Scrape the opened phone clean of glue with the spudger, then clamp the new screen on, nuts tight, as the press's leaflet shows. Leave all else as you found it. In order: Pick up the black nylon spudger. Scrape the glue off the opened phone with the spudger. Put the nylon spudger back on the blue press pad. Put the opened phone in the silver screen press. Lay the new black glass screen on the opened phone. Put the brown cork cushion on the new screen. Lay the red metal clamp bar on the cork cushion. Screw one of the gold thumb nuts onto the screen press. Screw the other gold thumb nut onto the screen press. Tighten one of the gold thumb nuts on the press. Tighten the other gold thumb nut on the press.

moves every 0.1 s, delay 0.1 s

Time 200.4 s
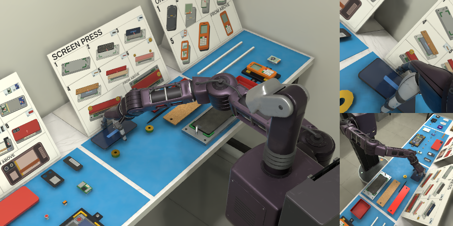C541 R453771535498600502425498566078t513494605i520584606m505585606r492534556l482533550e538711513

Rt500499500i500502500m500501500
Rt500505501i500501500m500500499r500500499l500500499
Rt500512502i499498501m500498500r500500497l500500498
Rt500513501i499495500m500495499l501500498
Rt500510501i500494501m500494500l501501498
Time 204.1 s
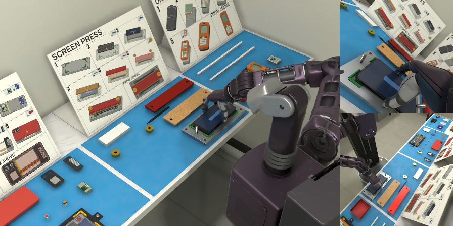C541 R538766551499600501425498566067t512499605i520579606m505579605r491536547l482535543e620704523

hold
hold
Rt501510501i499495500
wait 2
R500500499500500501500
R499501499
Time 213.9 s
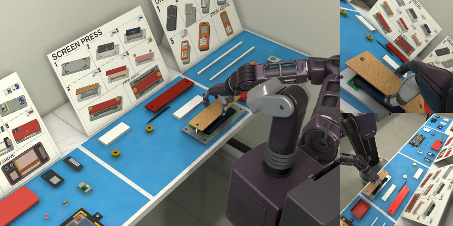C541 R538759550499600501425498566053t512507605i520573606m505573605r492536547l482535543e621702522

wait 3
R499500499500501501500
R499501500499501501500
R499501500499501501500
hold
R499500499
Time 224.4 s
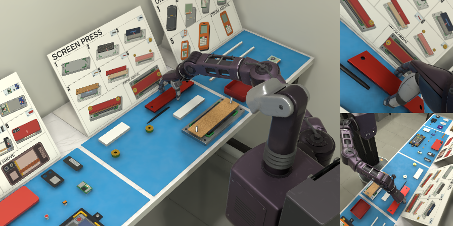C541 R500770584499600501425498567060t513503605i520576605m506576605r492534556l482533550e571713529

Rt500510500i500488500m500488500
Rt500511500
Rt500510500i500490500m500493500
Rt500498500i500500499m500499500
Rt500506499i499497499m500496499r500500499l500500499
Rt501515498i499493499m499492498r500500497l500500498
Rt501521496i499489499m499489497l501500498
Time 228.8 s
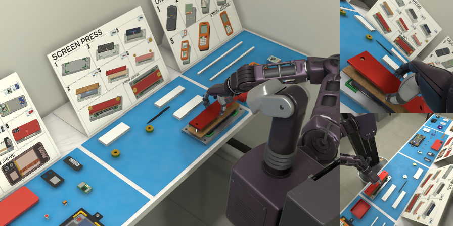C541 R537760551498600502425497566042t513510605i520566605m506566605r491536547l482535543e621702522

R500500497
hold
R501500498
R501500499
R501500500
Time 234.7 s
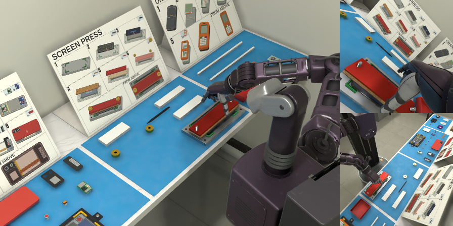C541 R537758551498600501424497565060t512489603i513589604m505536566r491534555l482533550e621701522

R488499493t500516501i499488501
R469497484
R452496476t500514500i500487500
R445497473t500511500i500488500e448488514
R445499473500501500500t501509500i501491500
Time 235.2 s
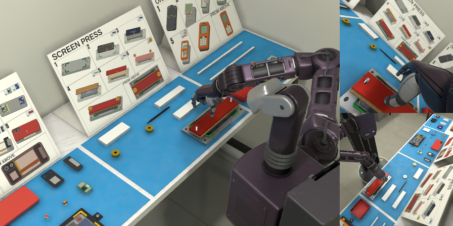C541 R524757545498600501424498565037t513506604i512574605m505536562r491534555l482533550e612699525

R446499473t500505500i500495500
R447499473500500500500t501509499i501492499
R446499472t501518497i502482497m500500497r500500498l500500498e442495499
R446500472500500500500t500498500i500501500m500500501r500500501l500500501e443496495
R446499473i499507501m500500501r500500501e443498491
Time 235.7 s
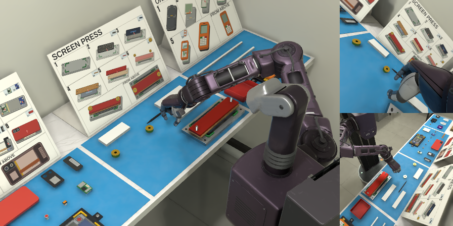C541 R498757532499600501425498566011t514523603i514556604m505536561r491534554l482533549e583695529

R447499473500500500500r500500501l500500501e444501487
R446499472500500500500e445501483
R447501473
R447503473500500500500
R453509476
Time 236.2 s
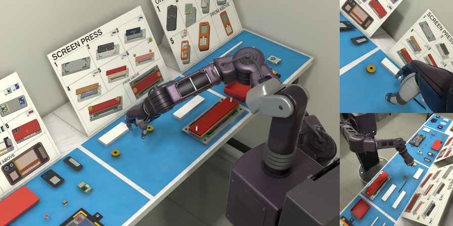C541 R471757518500600501425499566027t513512604i513566605m505536562r491534556l482533550e555695521

R463515481500500500500
R475516487
R486513492e485508490
R493507496
hold
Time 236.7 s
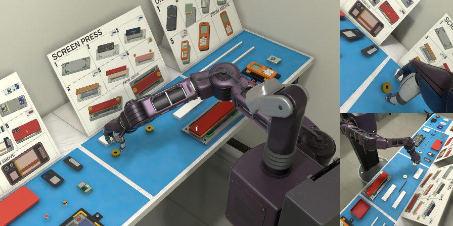C541 R456764511500600500425500566027t513512604i513566605m505536562r491534556l482533550e538702512

hold
hold
R500500499
R500501499
R501509499
R501517499
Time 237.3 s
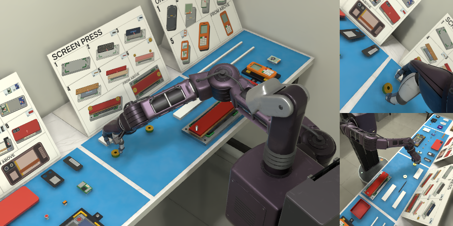C541 R456764511500600500425500566027t513512604i513566605m505536562r491534556l482533550e538702512

R501518500
R500513499
R500507499
R500503499500500500500
R501501499
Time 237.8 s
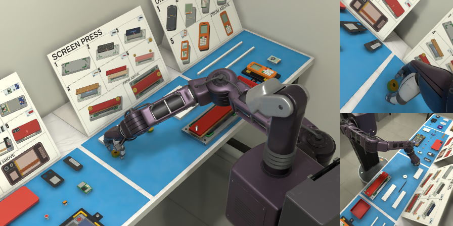C541 R456771511500600500425500566027t513512604i513566605m505536562r491534556l482533550e537707512

hold
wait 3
Rt500506500i500494500
Rt500512500i500488500
Rt500512500i500488500
Rt500501500i500498500
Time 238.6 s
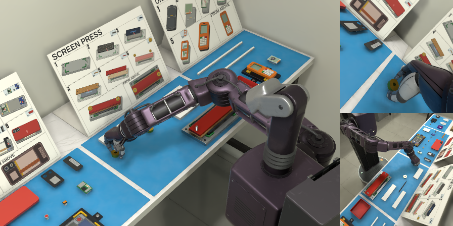C541 R456771511500600500425500566015t513519604i513559605m505536562r491534556l482533550e537707512

Rt500505499i501495499m500500499r500500499l501500499
R500500499t501510497i502489497m500500497r500500497l501500498
Rt501513497i502488496
Rt501513497i501487496m500500497l500500498
Rm500500497r500500498l500500498
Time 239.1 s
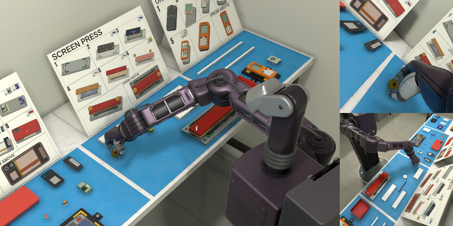C541 R456772511500600500425500566011t513522604i514555605m505536560r492534553l482533548e537707512

Ri501488497r500500498
Rm500500497r500500498l501500498
hold
R502492500m500500498r500500498l500500498
R506478501m500500498r500500498
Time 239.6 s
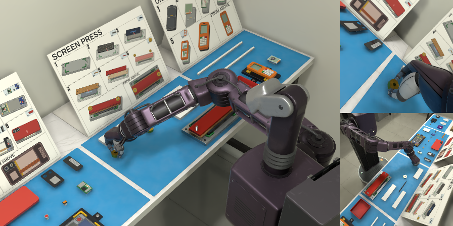C541 R456771511500600500425500566011t513522604i512556605m505537555r492533551l483533545e537707512

R514463503e516475509
R524454506e526467513
R536460511m500501499r500501499l500501499e535469517
R547475515e545478521
R555490517e552487523
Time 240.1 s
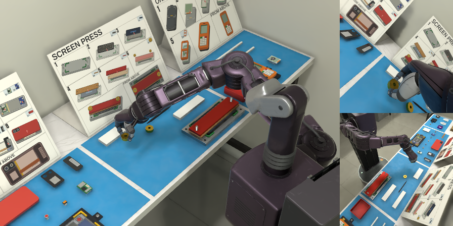C541 R467754515499600501425499566011t513522604i512556605m505537553r492534548l482534544e547696517

R558497518e555493521
R559499518r500501499l500501499e558496518
R559500518e560499514
R558500518e560500509
R557500517
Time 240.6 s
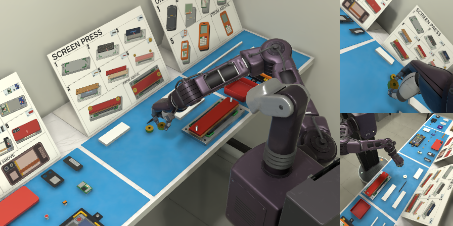C541 R496753524499600500425499566012t513522604i512556605m505538553r492535547l482535543e574692527

R552501516r499501499
R545502513
R535505510
R526506507
R516507504
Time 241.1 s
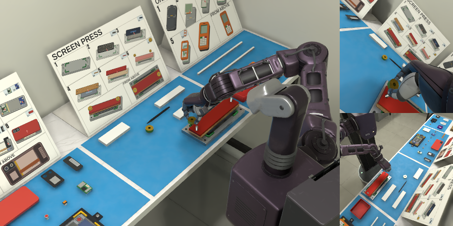C541 R518754531499600500425499566012t513522604i512556605m505538553r491536547l481535542e600695527

R508507502
R502507500
R500506499
R500504499
hold
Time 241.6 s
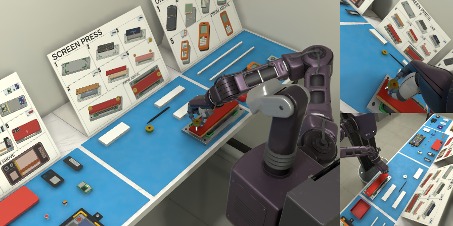C541 R522758532500600500425500566012t513522604i512556605m505538553r491536547l481535542e605698527

hold
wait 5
R499500499e500498500
R499502500e499497500
R499503500
R499505499
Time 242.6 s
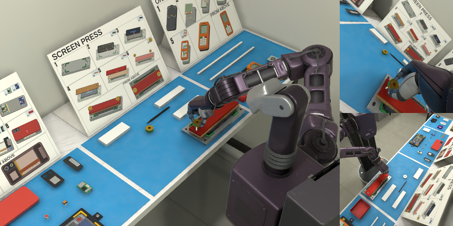C541 R522759533500600500425500566012t513522604i512556605m505538553r491536547l481535542e604697527

R499505499
R500506499500499500500
R500505499
R500505499
R499503499
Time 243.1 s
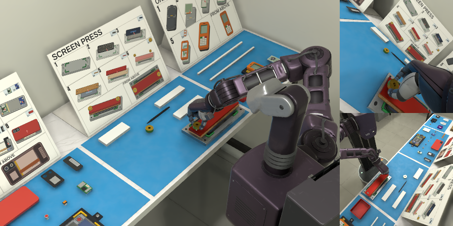C541 R522761533500600500424500565012t513522604i512555605m505538553r491536547l481535542e604698528

hold
R500499499
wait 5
Rt500506499i501494499
R501500498t500501500i500499500
R502500496t500498500i500502500
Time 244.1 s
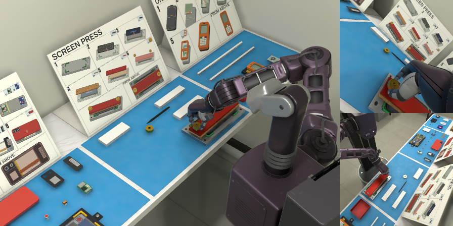C541 R522762533500600500424500565012t513522604i512556605m505538553r491536547l481535542e604699528

R504499495t500496500i500504500
R505499495t500489500i500509500m500499502r500500501l500500501
R505499495t500486500i501515499m500500505r500498505l501497503
R505499495i501514499m500500505r500499504l500499503
R505499495i501508499m500500505r501498504l501499505
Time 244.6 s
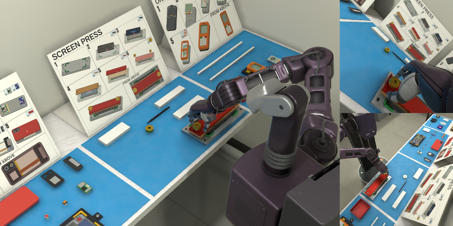C541 R523761531500600500424500566027t513512604i512568606m505537555r491535548l482534544e606699527

R510499499i500499500m500500504r500500504
R516500502m500500504r500500504l501499503
R518500498l500499502
R515500490l500500501
R507499483i500495500r500500501l500500501
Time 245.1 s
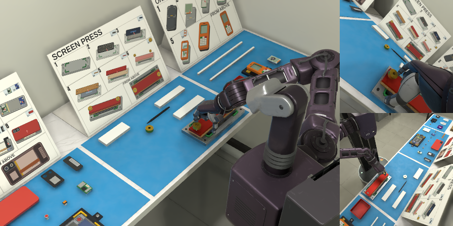C541 R529761531500600500425500566037t513506604i512576605m505537562r491534555l482533549e612700526

R498499480i501493501
R488499481
R480500484i503495501
R477500495i503502500e479495506
R482501507i502505500e484493503
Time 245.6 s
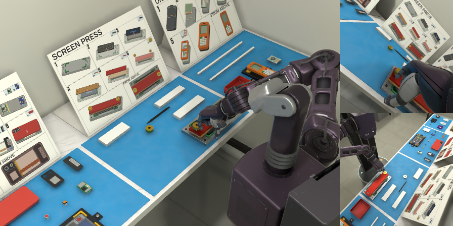C541 R529761524500600500425500566032t513506604i512566605m505537562r492534555l482533550e609700526

R492500515i501505500e495496500
R502500519i499506500
R511499516i499505500
R517500511500501500500i497502500
R519500501i498498500
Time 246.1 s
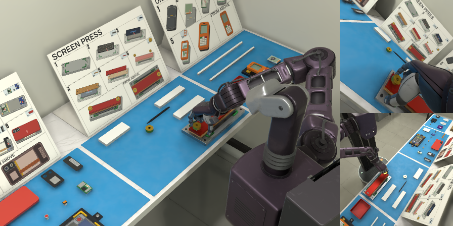C541 R525761530500600500424500565037t513506604i515576605m505537562r492534555l482533550e608699527

R515500491i498495500
R507499483i499495500
R498500479
R488500481i502493501
R480500484i503495501
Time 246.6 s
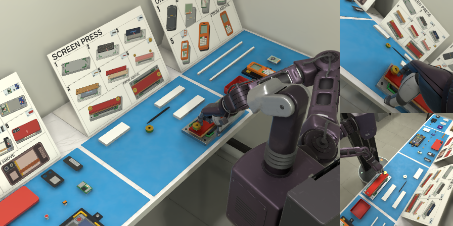C541 R532762527500600500426500567037t513506604i510575605m505537562r492534555l482533550e614700525

R476500494
R482501507i502505500
R492500516i501508500
R501500519i500509500
R510500517i499509499e514499496
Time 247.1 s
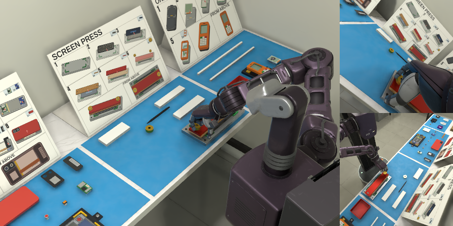C541 R524762526500600500424500565032t513506604i515566606m505537562r492534555l482533550e606700527

R517501513i497505499
R519500502
R516499491i498496500
R506499483i498496500
R497500480i499494501
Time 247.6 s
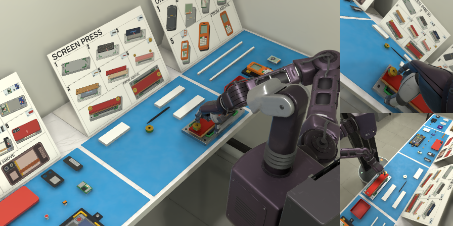C541 R531762530500600500425500566039t513506604i512578604m505537562r492534555l482533550e614700525

R488500482i502494501
R480500483i503492501
R475500488i504490501
R473500492i504490501
R476500491i505491501
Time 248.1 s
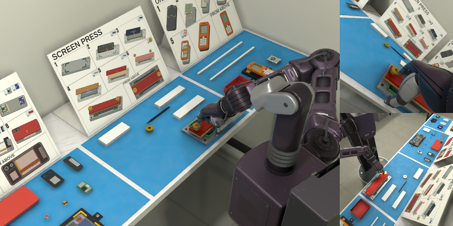C541 R530762528500600501429499571038t513506604i509576604m505537562r492534555l482533550e609700527

Ri506485502
Ri504486501
Ri499500500
Ri498505500
Ri498507500
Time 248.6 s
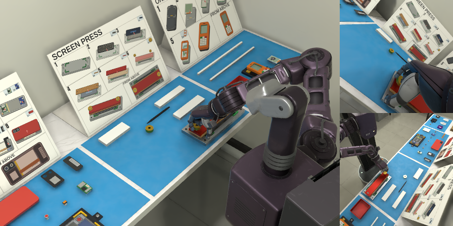C541 R524762525500600500425500566032t513506604i515566605m505537562r492534555l482533550e605700527

R499500501i498507500
R501500508i498507499
R505500515e507497497
R511499515e515499496
R517499510i498499500e518501494
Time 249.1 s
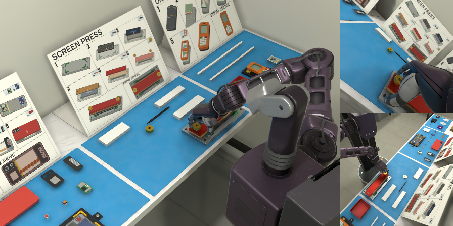C541 R524762528500600500424500565037t513506604i513576605m505537562r492534555l482533550e606700527

R517500499i499498500
R514500491i499496501
R506500484i501497500
R498500480i502495501
R488500482i503496501
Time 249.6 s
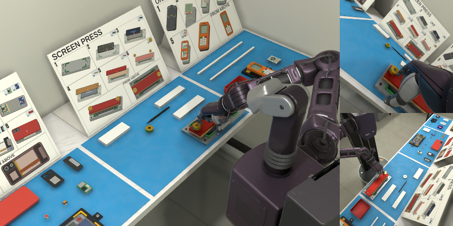C541 R532762528500600500425500566037t513506604i510575605m505537562r492534555l482533550e614700525

R480500483i504495501
R475500492
R480501506i502506500
R492501516i500504500
R502500519i499504500
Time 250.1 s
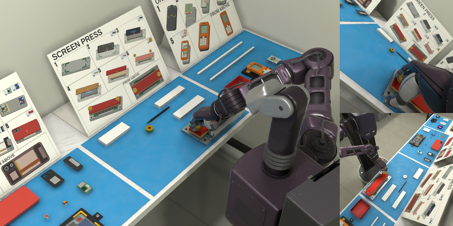C541 R524762524500600500425500566034t513506604i514569606m505537562r492534555l482533550e605700527

R511499516
R517500511i498501500
R519500500i498498500e520501494
R516500490i498496500e515500495
R506499483i499495500e503497498
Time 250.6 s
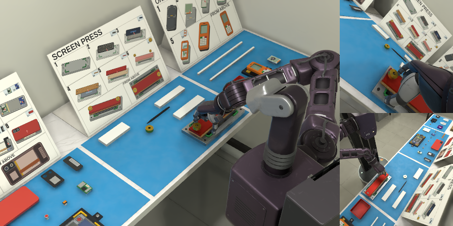C541 R529762531500600500425500566038t513506604i513577605m505537562r492534555l482533550e612701526

R497499480i501494500e495499502
R488500482e486498505
R480500484i503496500
R478500495i502503500
R482500507i502507500
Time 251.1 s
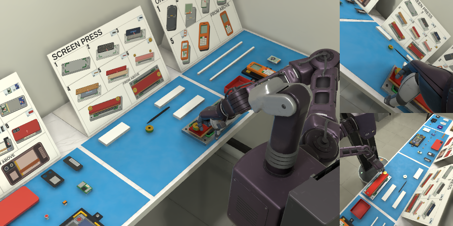C541 R529762524500600500425500566032t513506604i512565605m505537562r492534555l482533550e609700527

R492501516i501506500
R502500519i500507500
R511500517i499507500
R517500512i498503500
R518500501
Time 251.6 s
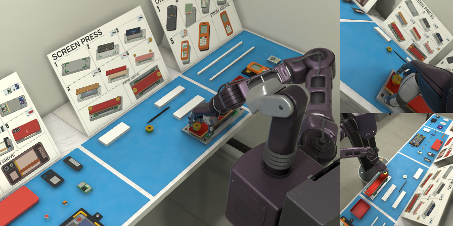C541 R525762529500600500424500565038t513506604i515577605m505537562r492534555l482533550e608700527

R515499491i498497500
R507499483i498495501
R498500480i499492501
R488500480i502491501
R479500483i503491501e477494507
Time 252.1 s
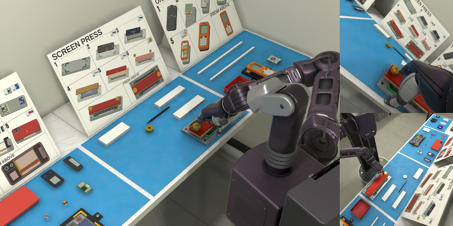C541 R532762528500600500426500567038t513506604i509578605m505537562r492534555l482533550e614701525

R471500487i504491501
R466500492
R495499496500500499500t500499500 B500500500
R500499492i504499500
R507499494501499499500i505488501
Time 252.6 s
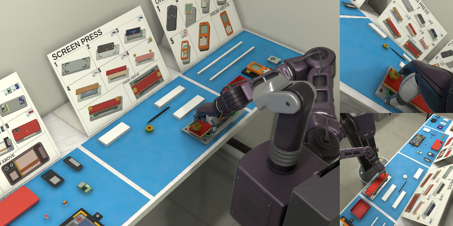C541 R527762529500600501430499572040t513506604i510580604m505537562r492534555l482533550e606699528

Ri505484502
Ri506481502
Ri505478502
R499499499499495500500i504476501
R498498505499492501500i504475501
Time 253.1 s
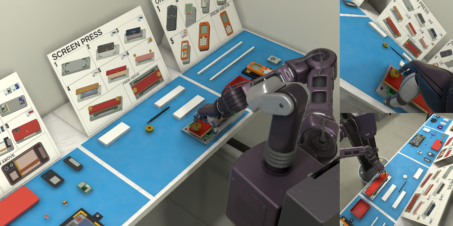C541 R529762529501600502431499572042t513505604i512583604m505537562r492534555l482533550e608700527

R498496507499491501500i503475500
R498492506499493501500i503478499
R495488500499495501500
R491487494i501488498
R490495491i501494499
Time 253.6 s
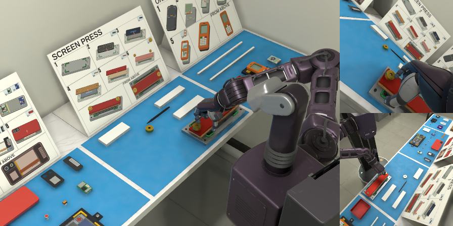C541 R528760532500600500424500565032t513505604i515563605m505537562r492534555l482533550e611699526

R491504493i498509501
R494510496i498515501e491500502
R497509498i498514501e494501501
R499508499i499514501
R499509500i499515501
